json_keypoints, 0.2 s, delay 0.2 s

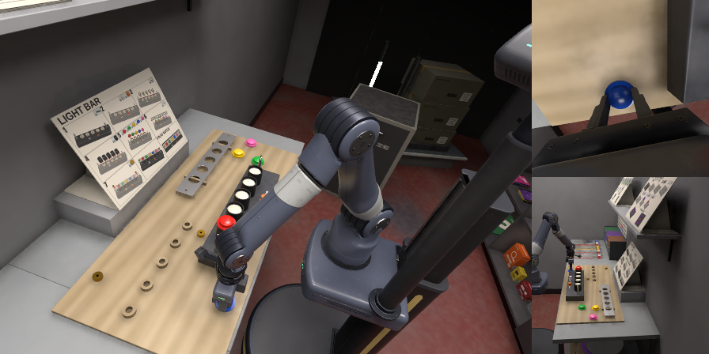R 355 285 35, 0 0 -100, 9 -100 0, 40. Base. Camera 266 674 795, 11 -77 -63, -95 -28 17
{"arm": {"points": [355.7, 285.1, 154.8, 352.6, 314.4, 34.7, 357.9, 254.7, 34.9]}, "base": [0.0, 0.0, 0.000]}

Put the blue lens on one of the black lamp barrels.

{"arm": {"points": [355.8, 285.3, 208.0, 353.4, 307.7, 87.9, 357.5, 262.1, 88.0]}, "base": [0.0, 0.1, 0.000]}
